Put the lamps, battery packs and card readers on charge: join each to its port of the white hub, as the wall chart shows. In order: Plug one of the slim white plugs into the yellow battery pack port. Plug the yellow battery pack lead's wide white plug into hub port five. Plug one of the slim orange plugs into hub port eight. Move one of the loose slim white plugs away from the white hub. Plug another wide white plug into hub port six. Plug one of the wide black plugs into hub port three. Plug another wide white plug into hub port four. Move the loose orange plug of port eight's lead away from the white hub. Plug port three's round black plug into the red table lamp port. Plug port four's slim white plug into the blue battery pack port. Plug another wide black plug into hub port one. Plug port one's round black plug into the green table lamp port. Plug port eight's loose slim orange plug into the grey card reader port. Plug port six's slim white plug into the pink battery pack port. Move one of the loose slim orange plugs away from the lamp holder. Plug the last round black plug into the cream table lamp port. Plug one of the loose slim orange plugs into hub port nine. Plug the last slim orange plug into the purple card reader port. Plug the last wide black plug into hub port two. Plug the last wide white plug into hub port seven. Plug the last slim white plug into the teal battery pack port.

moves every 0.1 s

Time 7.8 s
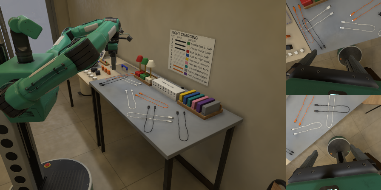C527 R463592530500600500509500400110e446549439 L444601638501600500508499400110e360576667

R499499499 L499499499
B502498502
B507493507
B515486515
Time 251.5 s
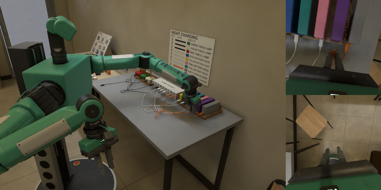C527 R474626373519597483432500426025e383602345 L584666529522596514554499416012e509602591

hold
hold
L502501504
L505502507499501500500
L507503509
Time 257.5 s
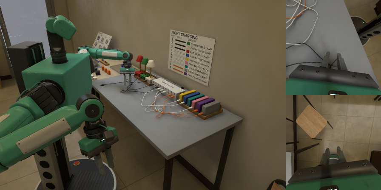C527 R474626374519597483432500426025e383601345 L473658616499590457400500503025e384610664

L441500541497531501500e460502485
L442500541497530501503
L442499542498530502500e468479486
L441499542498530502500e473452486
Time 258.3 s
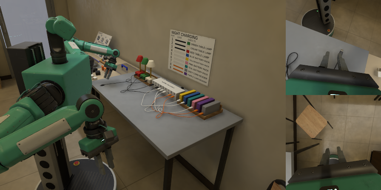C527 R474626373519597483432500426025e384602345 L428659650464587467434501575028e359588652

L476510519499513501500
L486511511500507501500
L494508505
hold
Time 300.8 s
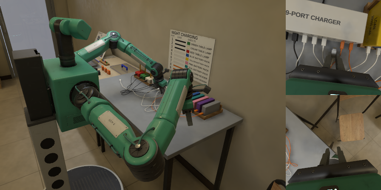C527 R555626441525597499494500400025e502602361 L544666591529594517553499415015e452574618

hold
hold
hold
L502501504
L504502508
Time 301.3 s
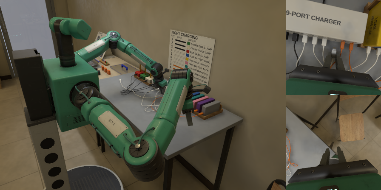C527 R554626441526597499494500400025e502602361 L544666592529594517553499415015e452574618

L506503510501499500500
L507503511501499499500
L507502509
L507500507
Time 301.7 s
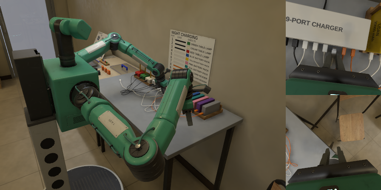C527 R555626441525597499494500400025e502602361 L547668596529594518554500416015e453577618

L507498505
L508498506
L509499508
L509500509e505503496
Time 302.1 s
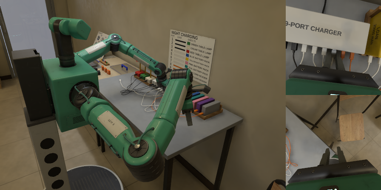C527 R554626441526597499494500400025e502602361 L550667597529594518554500416015e454579618

L507500507
L507500508
hold
hold
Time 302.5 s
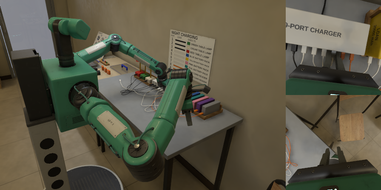C527 R554626441526597499494500400025e503602361 L550667597527595517554500416015e455579617

L504500505
L500500503
L498500501
L497500500
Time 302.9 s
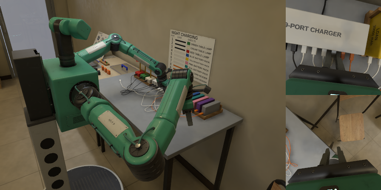C527 R555626441525597499494500400025e503602361 L550667597529594518554499416015e454578617

hold
hold
L497499500500500500510
L497499500500500500507
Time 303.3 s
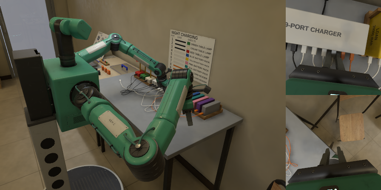C527 R555626441525597499494500400025e502602361 L550668597530594518554499416015e454577617

hold
hold
hold
L499495500
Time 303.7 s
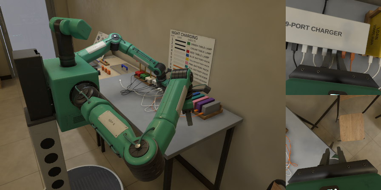C527 R554626441526597499494500400025e502602361 L550668597530594518554499416022e453577618

L497491500
L492484501500499500500
L486480503500497500500
L477480510500494499500e483482508
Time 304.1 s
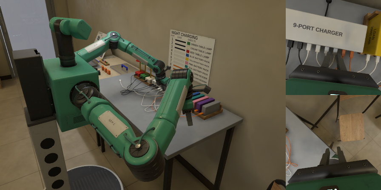C527 R555626441525597499494500400025e502602361 L547662597529594519555500417022e451574619

L468484520501491499500e475486516
L460489530501488499500e467496525
L454495537501485499500e462505530
L452498541502483498500e459504528
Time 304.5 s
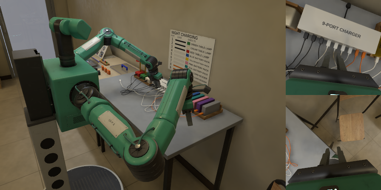C527 R554626441525597499494500400025e502602361 L532658609528593525568499427022e437570629

L450498542502483498500e457509528
L450498542503483499500e457510525
L449500543503483499500e456510522
L450500543502483499500e455515521
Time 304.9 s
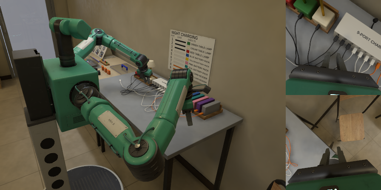C527 R554626441525597499494500400025e502602361 L512657627523591534584499446022e419573640

L450500543502483499503
L449500543503483500500
L450499542503483500500e456517512
L450499542503483500500
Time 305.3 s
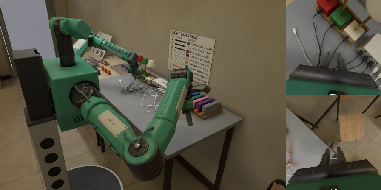C527 R554626441525597499494500400025e502602361 L492657646515590542595499468025e399579648

L449500542503483500500
L450499542503483500500
L450499541503483500500e459518503
L451500540503483500500e462518501
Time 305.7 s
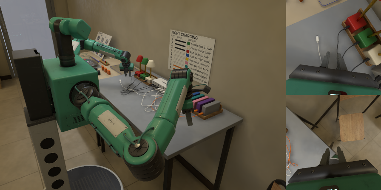C527 R554626441526597499494500400025e502602361 L472657664504588547600500491025e380586650

L453502538502484500500e467514499
L462506531502487500500e477510498
L471508523502490501500e483506498
L482510514502494501500
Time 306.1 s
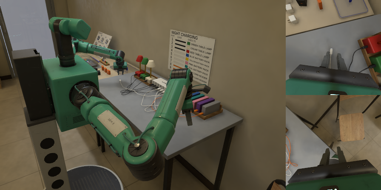C527 R554626441526597499494500400025e502602361 L457660678495587549599500511025e368591650

L491508507501497500500
L496506502
L498503500
hold
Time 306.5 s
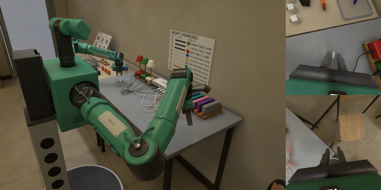C527 R554626441526597499494500400025e502602361 L454663680494586550599499513025e367592650

hold
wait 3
L500499499
hold
hold
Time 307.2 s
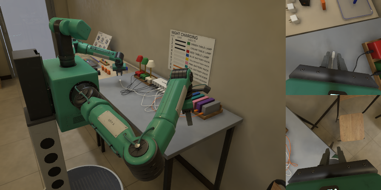C527 R554626441526597499494500400025e502602361 L454663680494586550599500513025e367592650

hold
L501506499500499500500
L503513499500498501500
L503521500500498501500
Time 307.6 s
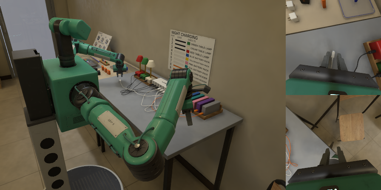C527 R554626441526597499494500400025e502602361 L456667680492586550599500515025e369593650

L502525500
L500523500
L499516499e505511502
L499509499
